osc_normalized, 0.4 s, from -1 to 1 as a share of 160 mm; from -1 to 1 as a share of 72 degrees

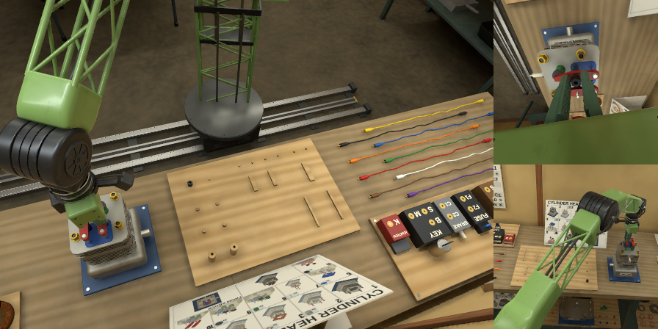R 1079 -279 231, 0 0 -100, 90 44 0, 19. Base. Camera 1339 -40 864, -53 9 -85, 4 100 9

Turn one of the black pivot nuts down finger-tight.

[0.000, 0.000, 0.000, 0.000, 0.000, -0.004, 1.00, 0.000, 0.000, 0.000]
